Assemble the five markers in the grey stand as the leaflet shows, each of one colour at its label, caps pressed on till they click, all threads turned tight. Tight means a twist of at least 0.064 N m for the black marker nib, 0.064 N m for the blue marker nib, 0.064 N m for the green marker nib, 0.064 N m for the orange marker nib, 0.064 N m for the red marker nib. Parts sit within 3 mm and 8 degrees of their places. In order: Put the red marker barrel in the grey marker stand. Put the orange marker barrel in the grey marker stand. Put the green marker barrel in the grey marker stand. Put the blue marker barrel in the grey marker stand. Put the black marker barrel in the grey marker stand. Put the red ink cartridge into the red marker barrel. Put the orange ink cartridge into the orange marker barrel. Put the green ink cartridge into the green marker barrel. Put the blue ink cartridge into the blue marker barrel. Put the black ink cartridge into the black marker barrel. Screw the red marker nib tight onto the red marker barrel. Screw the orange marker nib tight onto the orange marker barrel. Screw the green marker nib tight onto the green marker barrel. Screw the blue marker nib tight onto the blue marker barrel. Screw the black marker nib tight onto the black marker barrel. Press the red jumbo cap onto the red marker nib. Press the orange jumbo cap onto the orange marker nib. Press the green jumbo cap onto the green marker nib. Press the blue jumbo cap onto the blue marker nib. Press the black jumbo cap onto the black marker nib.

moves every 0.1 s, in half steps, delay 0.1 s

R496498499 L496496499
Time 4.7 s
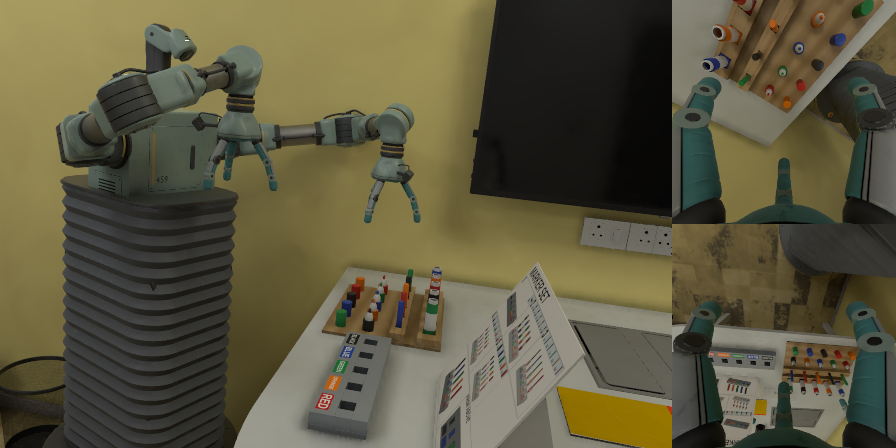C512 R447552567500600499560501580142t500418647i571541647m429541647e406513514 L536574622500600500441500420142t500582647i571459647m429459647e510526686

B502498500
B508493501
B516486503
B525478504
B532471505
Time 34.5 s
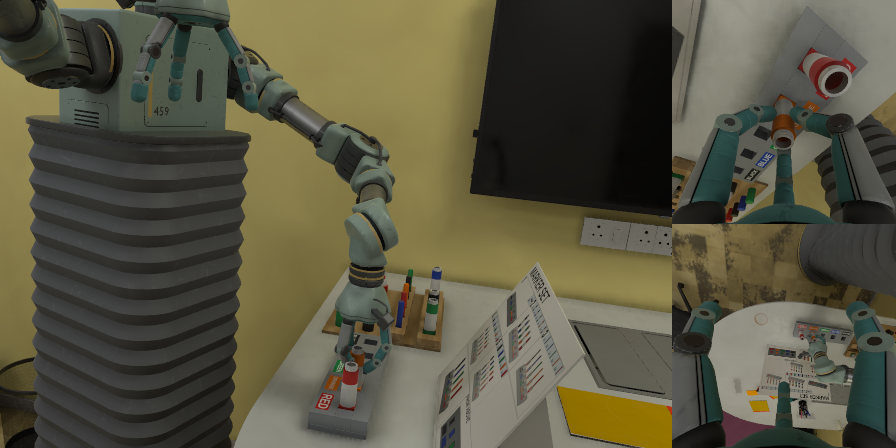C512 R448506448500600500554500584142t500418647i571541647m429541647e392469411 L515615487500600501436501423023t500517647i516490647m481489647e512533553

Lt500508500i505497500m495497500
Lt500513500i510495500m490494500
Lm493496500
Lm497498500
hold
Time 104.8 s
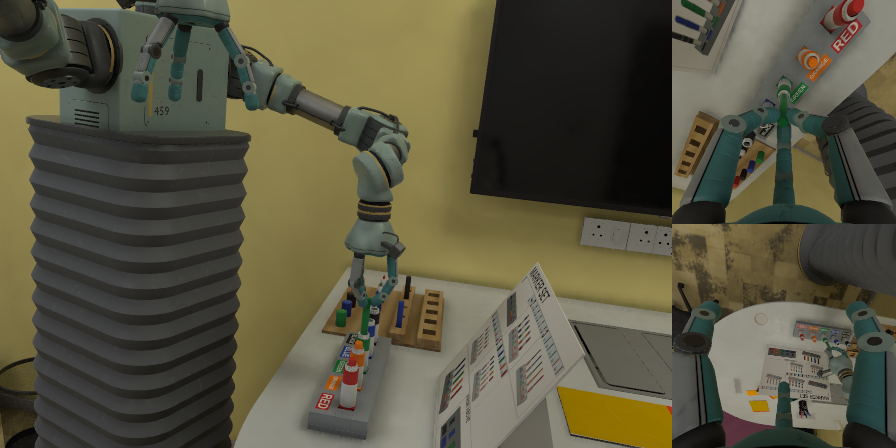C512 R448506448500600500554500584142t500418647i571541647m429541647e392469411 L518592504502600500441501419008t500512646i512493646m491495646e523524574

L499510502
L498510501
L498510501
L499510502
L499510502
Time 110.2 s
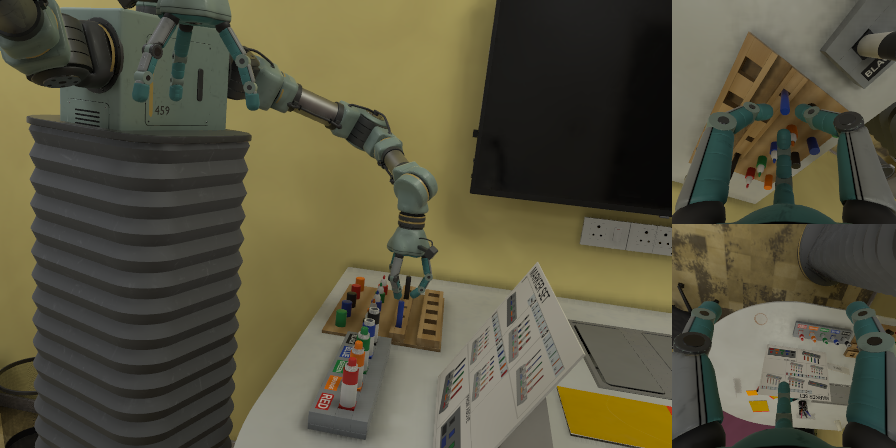C512 R448506448500600500554501584142t500418647i571541647m429541647e392469411 L545606566500600499441500419030t500523646i520488646m480489647e517521626

hold
hold
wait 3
L497512497t500496500i497502500m504503500
L497526497
L496532499t500496500m504503500
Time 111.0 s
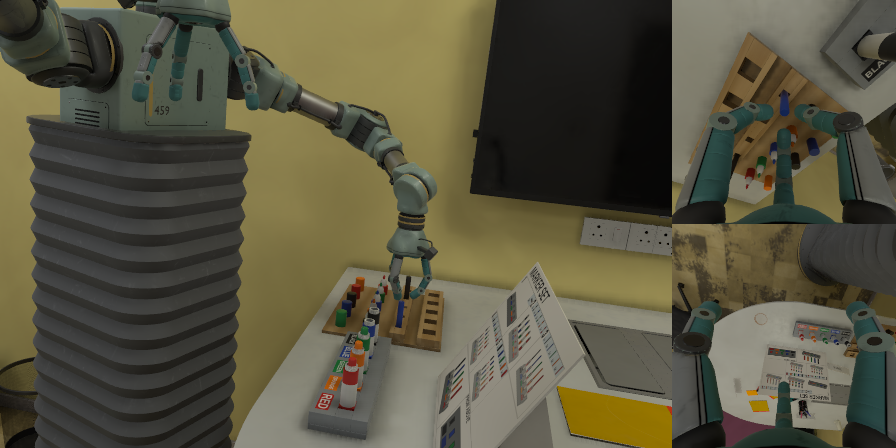C512 R448506448500600499554501584142t500418647i571541647m429541647e392469411 L544609566500600500441500419025t500520646i518489646m483490647e517523625

L498526499t500496500i497502500m505502500
L498514501t500496500i497502500m505502500
L498506501t500496500i497502500m505502500
Lt500496501i497502501m505503500
Lt500496501i496502501m505503500
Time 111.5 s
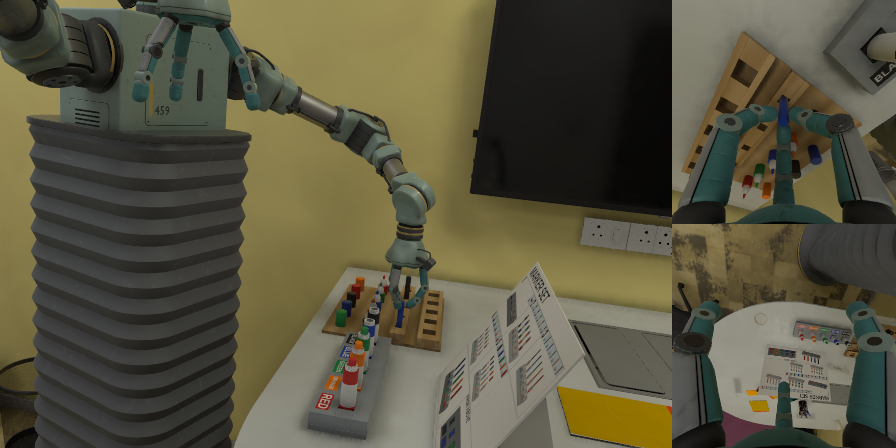C512 R448506448500600500554501584142t500418647i571541647m429541647e392469411 L544613566500600500441500419014t500515647i514492646m489493647e517525625

L498496499t500495500i496502500m505503500
Lt500498499i498501499m502501499
Lt500495497i493504496m507504496
Lt500491495i488507493m512507492
Lt500488494i485508491m514509490
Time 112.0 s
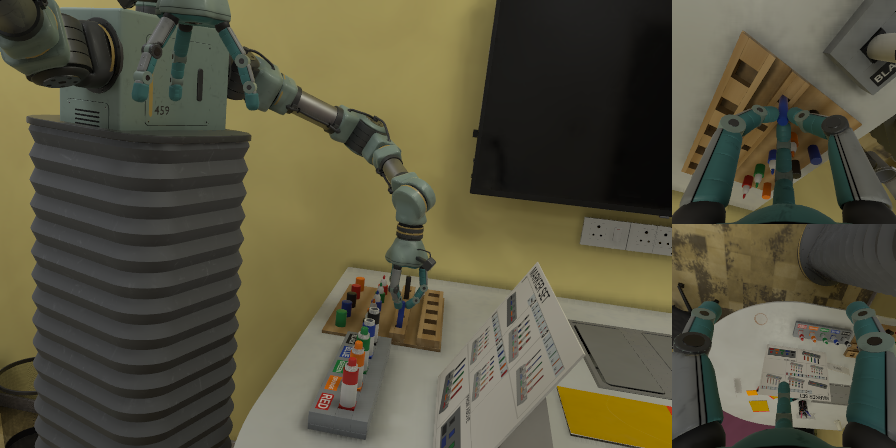C512 R448506448500600500554501584142t500418647i571541647m429541647e392469411 L544613566500600500441500419009t500512647i513493647m491494647e517525625

Lt500489494i486508492
Lm513508492
hold
Lt500490495
L498494501
L498476501
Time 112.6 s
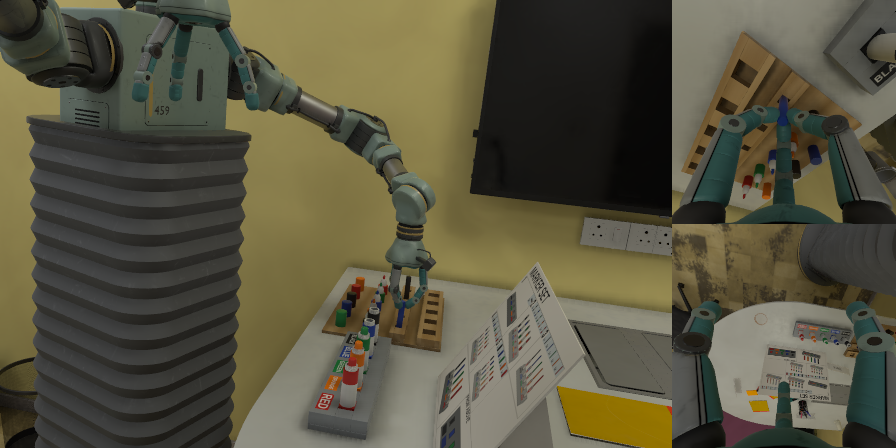C512 R448506448500600499554501584142t500418647i571541647m429541647e392469411 L544613566500600500441500419008t500512646i512493646m492495646e517525625

L498452499
L495424494
L491406487502500501500
L481402465
L471412444
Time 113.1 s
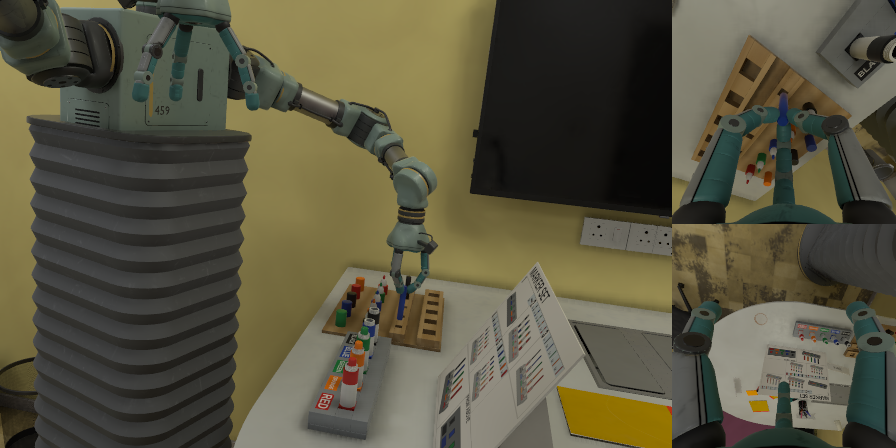C512 R448506448500600499554501584142t500418647i571541647m429541647e392469411 L544599564500600500441500419008t500512646i512493646m492495646e519517626

L460428422
L455444410
L451456403
L450464400
L449468398
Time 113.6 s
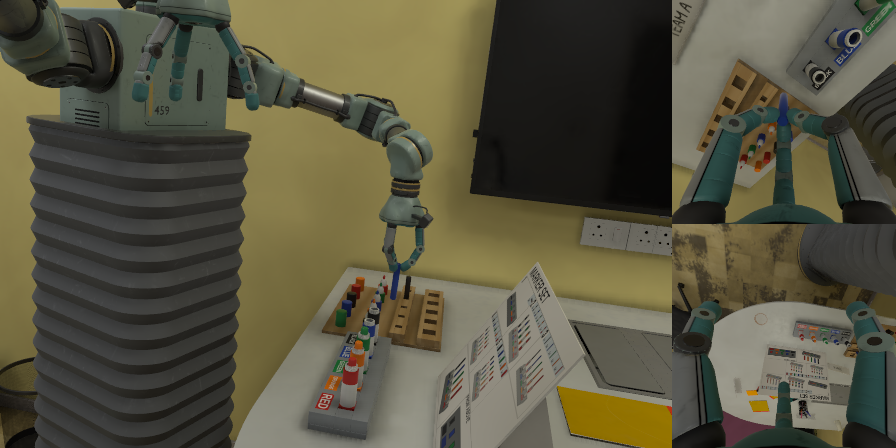C512 R448506448500600500554501584142t500418647i571541647m429541647e392469411 L534585545500600500441500419008t500512646i512493646m492495646e524514612

L449472398
L451486404
L458502417e502522413
L471520442
L482528468
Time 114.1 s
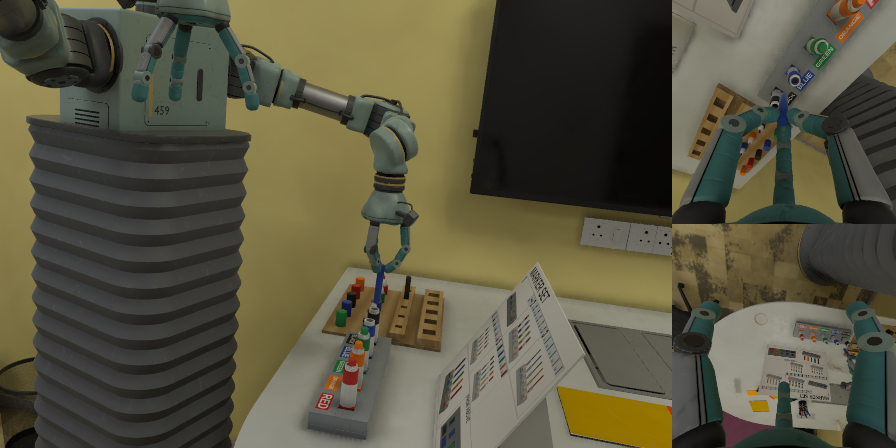C512 R448506448500600500554501584142t500418647i571541647m429541647e392469411 L524582523500600501441501419008t500512646i512493646m492495646e526517592

L491524489
hold
hold
hold
hold
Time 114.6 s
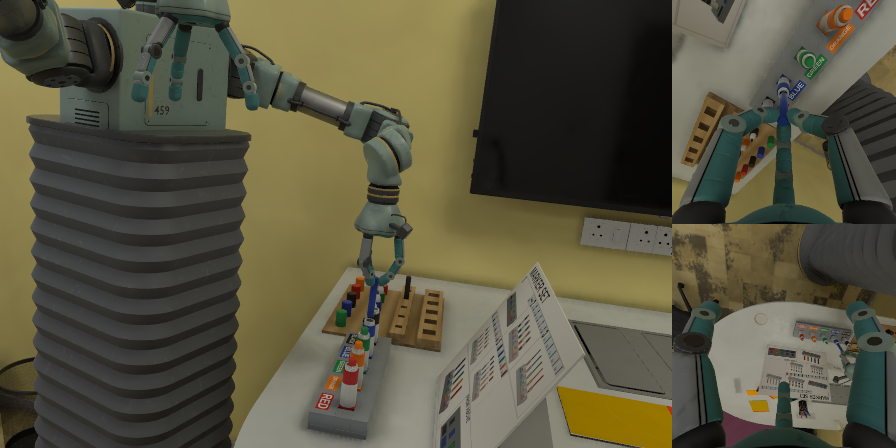C512 R448506448500600500554501584142t500418647i571541647m429541647e392469411 L522586520500600500441500419008t500512646i512493646m492495646e526519590

hold
Li486508492m513507492
hold
L501498504
hold
hold
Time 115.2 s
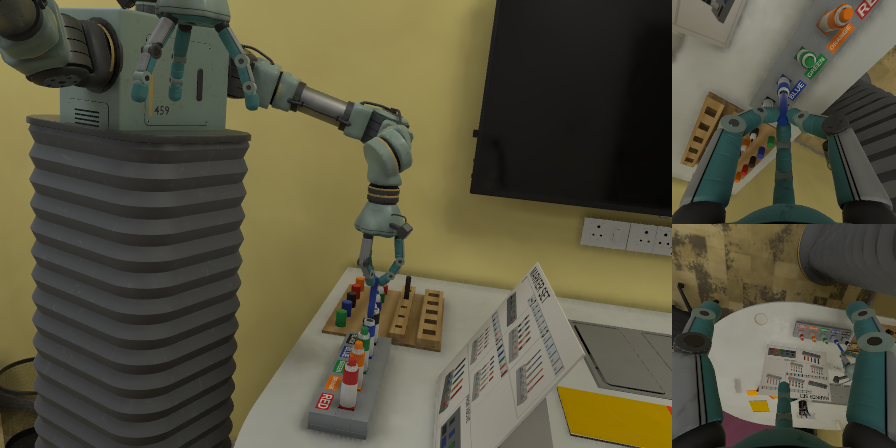C512 R448506448500600500554501584142t500418647i571541647m429541647e392469411 L523586520500600500441500419008t500512646i512493646m492495646e526519590

hold
L498498501
L495500503497500497500
L493504504493500494500
L493508504
L495510503
L498510501
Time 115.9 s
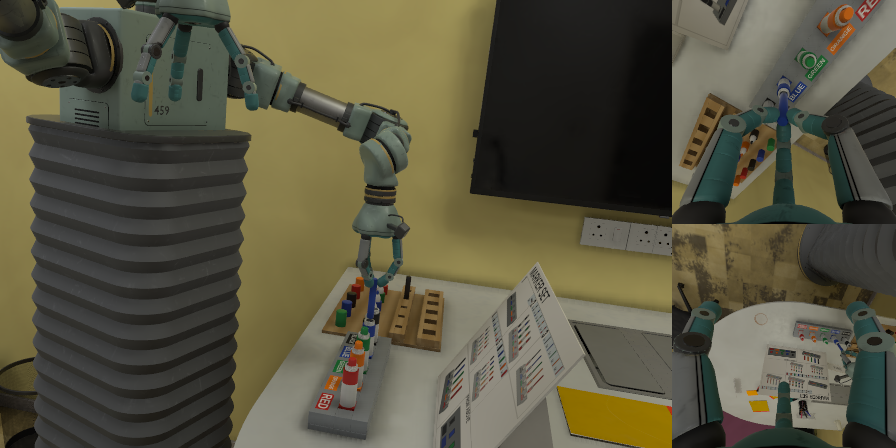C512 R448506448500600500554501584142t500418647i571541647m429541647e392469411 L522587521503600498441500419008t500512646i512493646m492495646e525521592

L499512502
L499512502
L498512501
L498510501
L497510503
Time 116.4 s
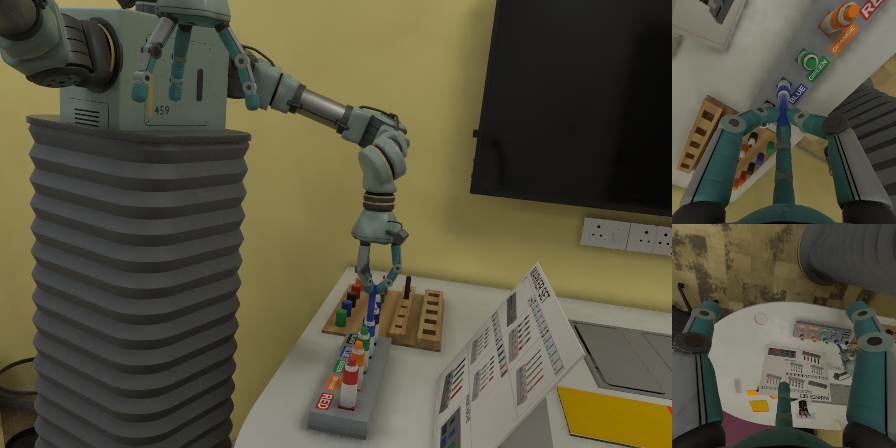C512 R448506448500600500554501584142t500418647i571541647m429541647e392469411 L522590521502600498441500419008t500512646i512493646m492495646e525523592

L499510504
L499512502
L499512502
L498512501
L498510501
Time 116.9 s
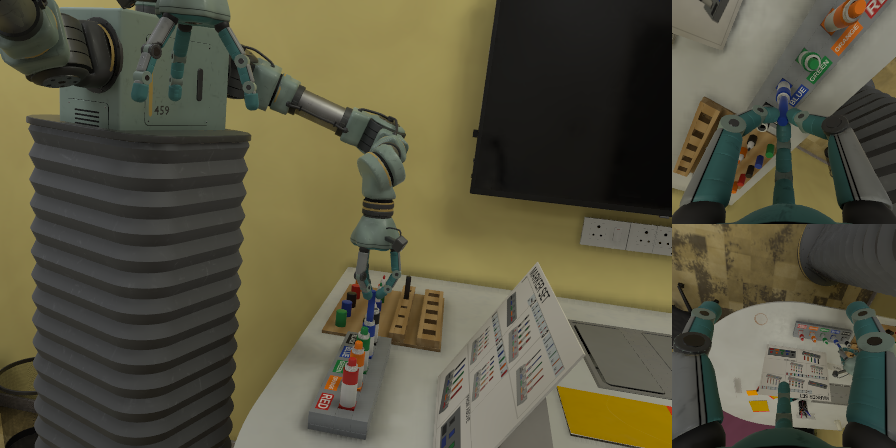C512 R448506448500600500554501584142t500418647i571541647m429541647e392469411 L522593521502600498441500419008t500512646i512493646m492495646e524524592

L498510501
L499510502
L499512502
L499512502
L498510501
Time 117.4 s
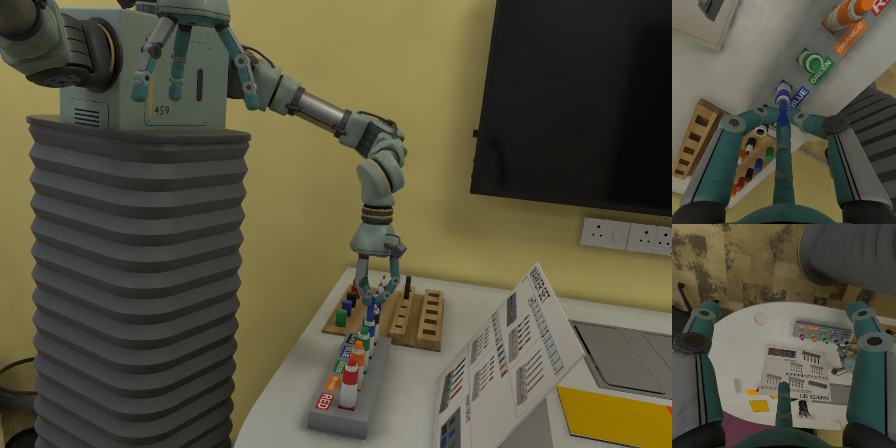C512 R448506448500600500554501584142t500418647i571541647m429541647e392469411 L522597521502600498441500419008t500512646i512493646m492495646e524526592

L498510501
L498510501
L499512502
L499512502
L499510502
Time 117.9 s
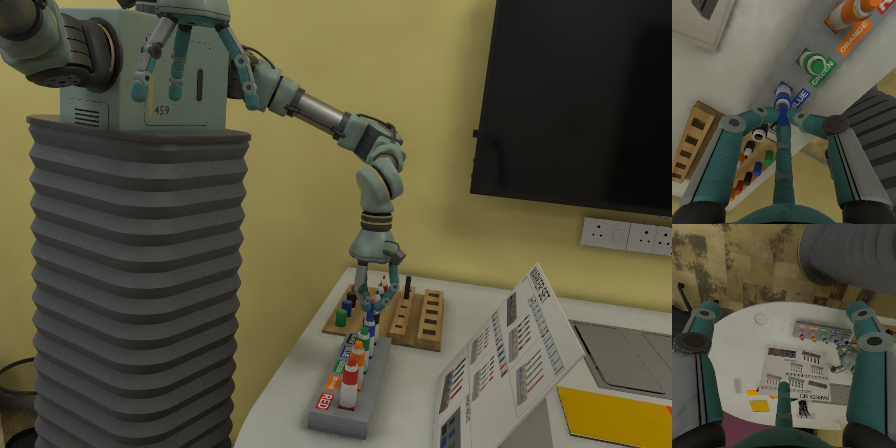C512 R448506448500600500554501584142t500418647i571541647m429541647e392469411 L522600521502600498441500419008t500512646i512493646m492495646e523528591

L499510502
L499510502
L498512501
L498512501
L498508501
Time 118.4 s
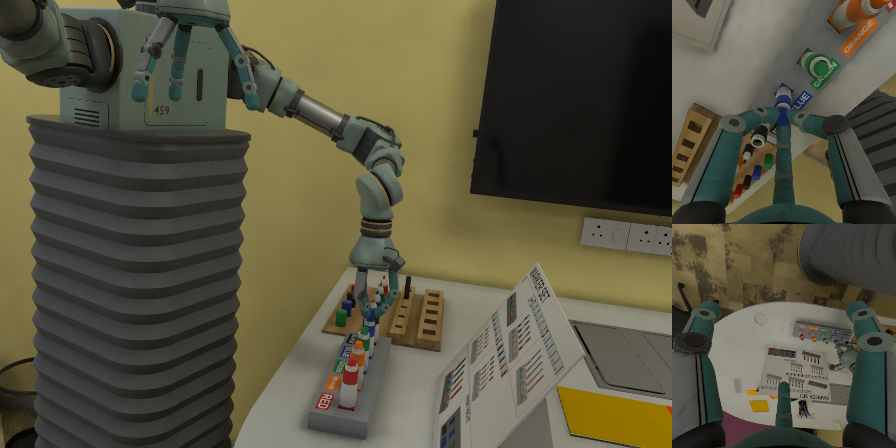C512 R448506448500600500554501584142t500418647i571541647m429541647e392469411 L522603521502600498441500419008t500512646i512493646m492495646e522530591

hold
L499500502
hold
hold
hold
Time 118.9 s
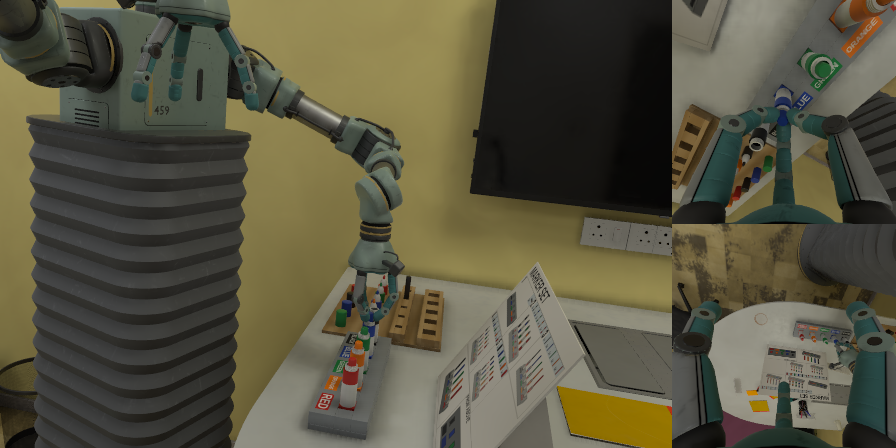C512 R448506448500600500554501584142t500418647i571541647m429541647e392469411 L522604521502600498441500419008t500512646i512493646m492495646e522530591

Lt500495498i492505496m508503496
Lt500499500i499501500m501500500
Lt500501500i501499500m499499500
Lt500502500i502498500m498499500
Lt500504499i503498499m497498499
Lt500507499i506497499m492496499
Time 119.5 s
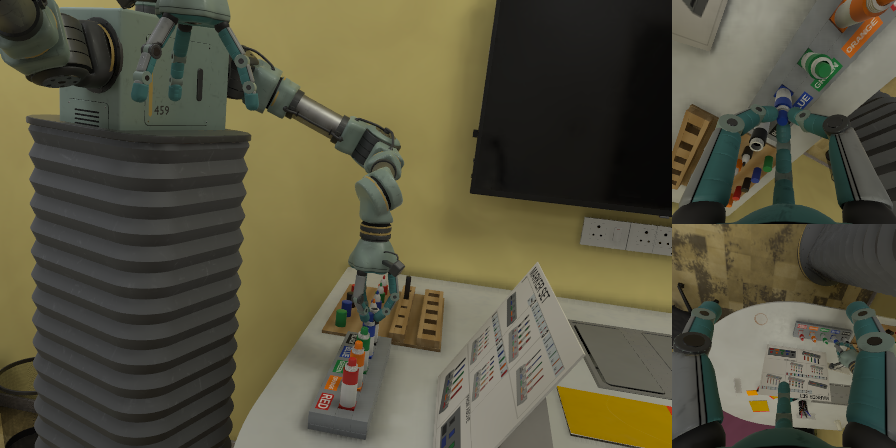C512 R448506448500600500554501584142t500418647i571541647m429541647e392469411 L522604521503600498441500419013t500515647i515491647m490493646e522530591

Lt500508500i506496500m490495500
Li504498500
hold
hold
L499486502
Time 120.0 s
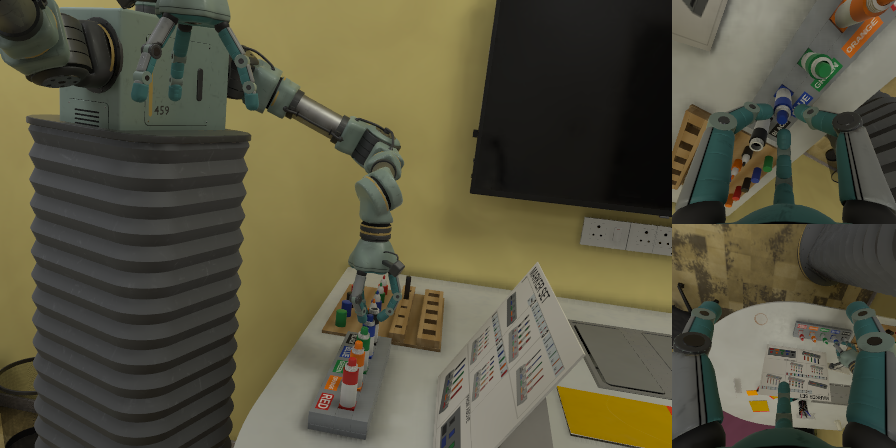C512 R448506448500600500554501584142t500418647i571541647m429541647e392469411 L522604521503600498441500419030t500522647i520489646m480488646e522530591

L499464504
L502440513
L510426538
L520432566
L530456596
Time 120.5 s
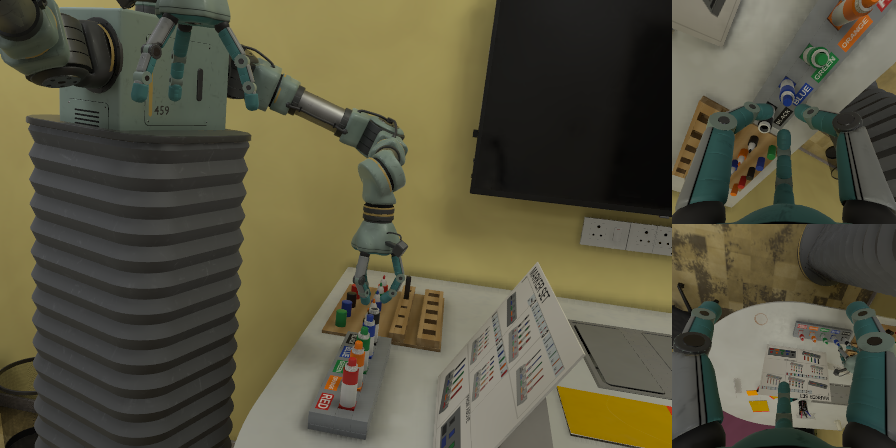C512 R448506448500600500554500584142t500418647i571541647m429541647e392469411 L524592526503600497441500419030t500523647i520489646m480488647e525522598

L535482614501500502500
L540502622e480488605
L540512620
L540516620502500501500
L540514620
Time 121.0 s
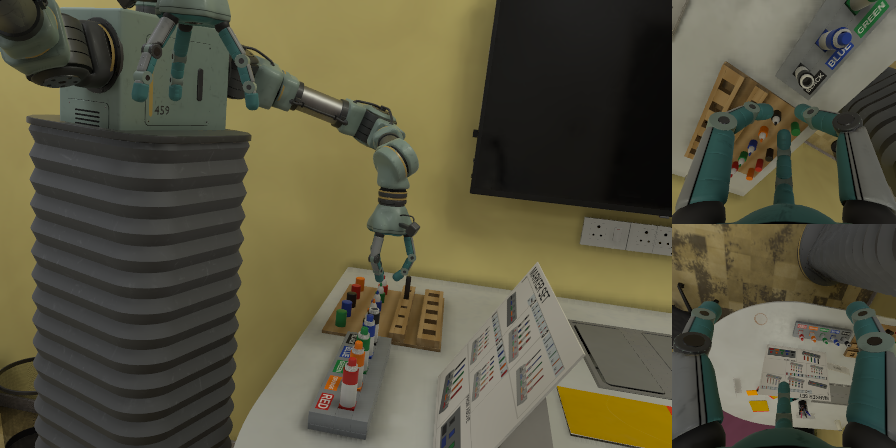C512 R448506448500600500554501584142t500418647i571541647m429541647e392469411 L533592553502600498441499419030t500523647i520489646m480488647e520518622

L538514619
L538514619
L538516619502500501500
L538516619
L538514619
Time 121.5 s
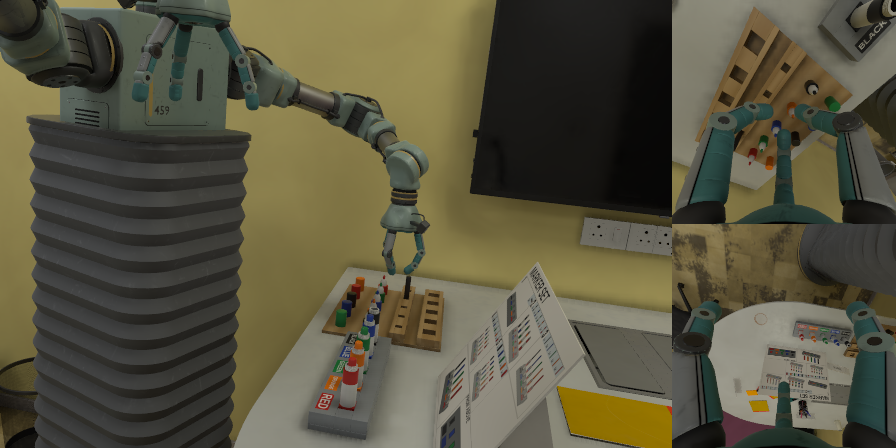C512 R448506448500600500554501584142t500418647i571541647m429541647e392469411 L543596581501600499441500419030t500523647i520489646m480488647e512513640

L539514617
L539514617502500501500
L538518613
L534522606
L527528587
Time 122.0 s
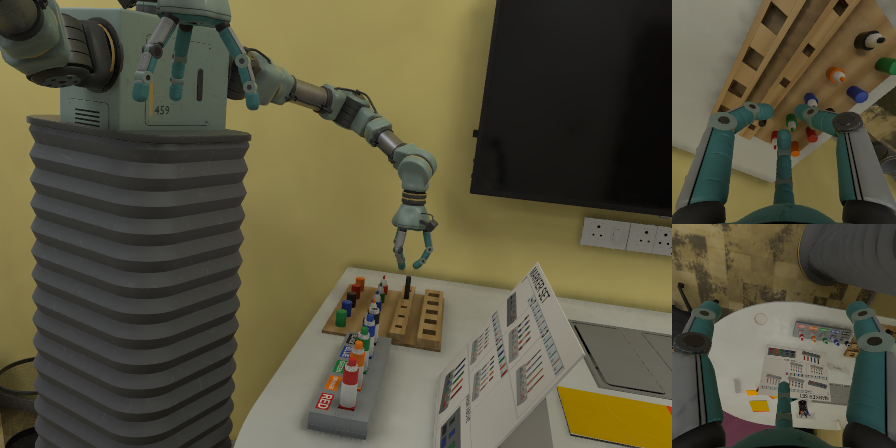C512 R448506448500600499554501584142t500418647i571541647m429541647e392469411 L552601607500600500441500419030t500523647i520489646m480488647e505510650

L518532561500500500500
L510526536
L504514516502500501500
hold
L496498499
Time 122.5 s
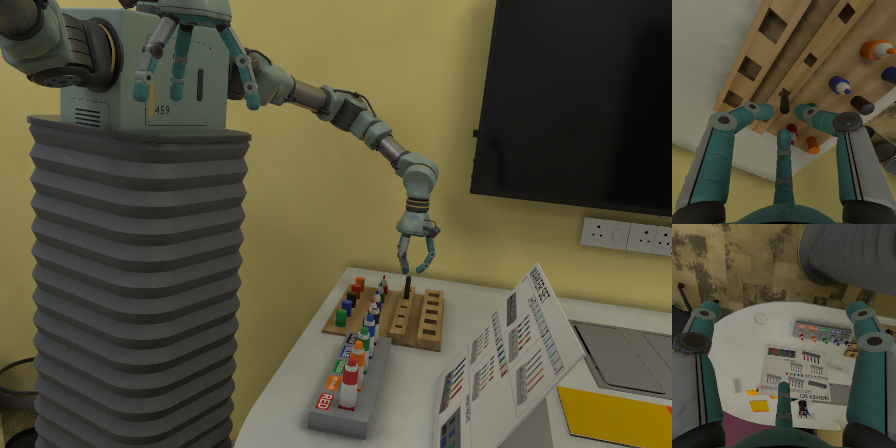C512 R448506448500600499554501584142t500418647i571541647m429541647e392469411 L555606616500600500441500419030t500523647i520489646m480488647e505511650

hold
hold
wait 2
L497496497
hold
hold
